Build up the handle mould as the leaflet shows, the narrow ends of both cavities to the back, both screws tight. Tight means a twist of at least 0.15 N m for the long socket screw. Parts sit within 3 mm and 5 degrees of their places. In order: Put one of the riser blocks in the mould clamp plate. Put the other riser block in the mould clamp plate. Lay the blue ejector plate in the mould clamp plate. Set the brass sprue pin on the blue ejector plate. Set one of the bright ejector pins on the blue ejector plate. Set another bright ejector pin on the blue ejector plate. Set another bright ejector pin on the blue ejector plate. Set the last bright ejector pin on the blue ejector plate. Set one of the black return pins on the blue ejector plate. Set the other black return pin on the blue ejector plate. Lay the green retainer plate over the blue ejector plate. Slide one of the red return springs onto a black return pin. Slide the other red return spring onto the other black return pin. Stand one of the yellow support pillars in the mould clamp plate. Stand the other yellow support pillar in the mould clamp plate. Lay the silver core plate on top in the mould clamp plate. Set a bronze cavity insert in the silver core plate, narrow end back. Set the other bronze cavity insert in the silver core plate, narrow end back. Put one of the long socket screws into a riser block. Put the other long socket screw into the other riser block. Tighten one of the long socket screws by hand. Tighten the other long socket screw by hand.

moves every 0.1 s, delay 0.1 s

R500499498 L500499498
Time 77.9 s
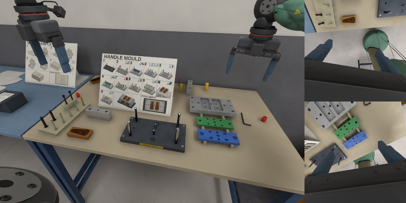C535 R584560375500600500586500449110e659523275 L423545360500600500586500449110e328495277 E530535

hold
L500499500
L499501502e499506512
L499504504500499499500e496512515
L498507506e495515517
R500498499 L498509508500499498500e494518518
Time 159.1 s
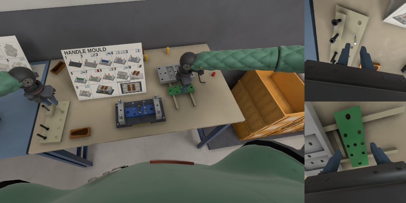C560 R543688384500600500519500402074e650586336 L368674347500600500599500515026e306569247 E491560

L502501499
hold
hold
hold
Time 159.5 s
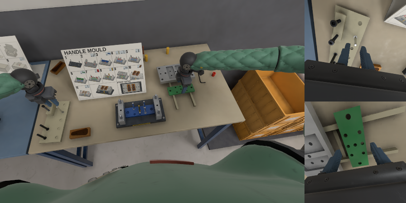C560 R543688384500600500519500402074e650586335 L368675347500600501599500515026e306570247 E491560

hold
L502498500
L503498500
hold
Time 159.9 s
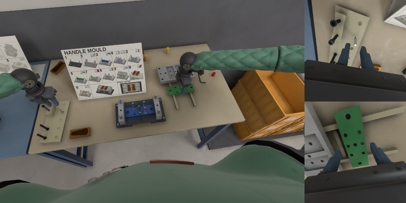C560 R543688384500600500519500402074e650586336 L368675347500600500599500515026e306570247 E491560

hold
hold
L501504498
L501510498
L501516498e503507511
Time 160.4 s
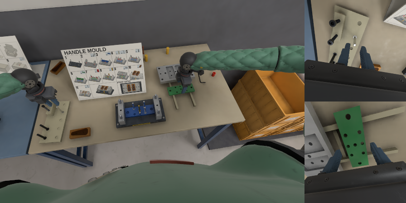C560 R543688384500600500519500402074e650586336 L368676347500600501599500515026e306571247 E491560

L500518499499500500500e503507512
L500515499
L501509498
hold
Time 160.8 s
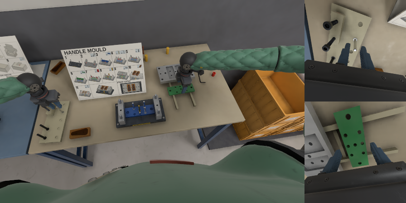C560 R543688384500600500519500402074e650586336 L368683347500600500599500515026e307573250 E491560

L501499499
L501498499501500500474
hold
hold
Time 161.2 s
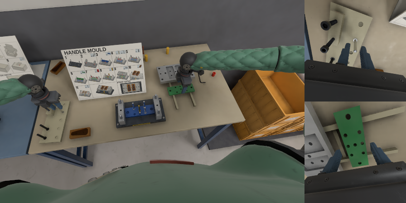C560 R543688384500600500519501402074e650586335 L368684346500600500599500515026e307573250 E491560

L501498500
hold
hold
L501488499
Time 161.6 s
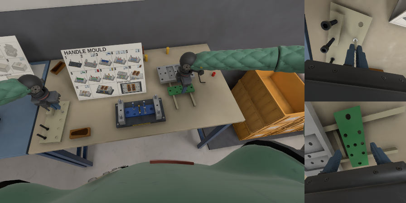C560 R543688384500600500519500402074e650586336 L368684346500600500599500515006e307573250 E491560

L502475499
L503459499
L506449499
L517447498
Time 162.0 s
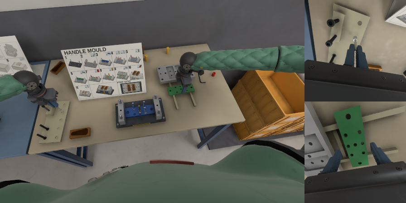C560 R543688384500600500519500402074e650586335 L368676346500600500599500515006e306570247 E491560

L531454497e501493512
L544470497e505502525
L554483498e508510534
L559494497499500500500e511517540
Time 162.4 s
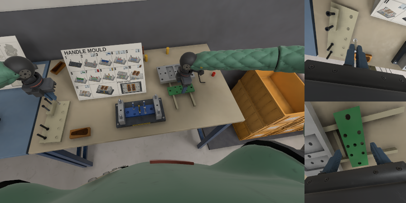C560 R543688385500600501519501402074e650586336 L379657346500600501599500515006e306566249 E491560

L560497496e513518542
L559499495e516521543
L558499495e518521544
L559498495e521522546
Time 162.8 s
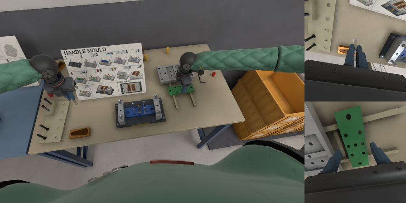C560 R543689384500600500519500402074e650586335 L404656344500600500599500515006e310573264 E491560

L559498496e524521548
L557499496e526521547
L559499496e530522549
L559499496e533521549
